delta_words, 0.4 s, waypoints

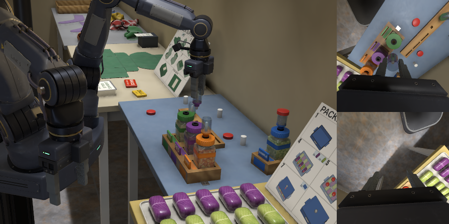R -185 505 785, 0 100 0, 47 0 88, 76. L 116 521 1417, 0 100 0, 59 0 80, 30. Base. Camera 742, 1 39 92, 100 -3 0

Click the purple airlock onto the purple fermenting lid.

R right 0 tipaway 0 L left 6 down 8 near 64 tipaway 0 close 11 B500500500
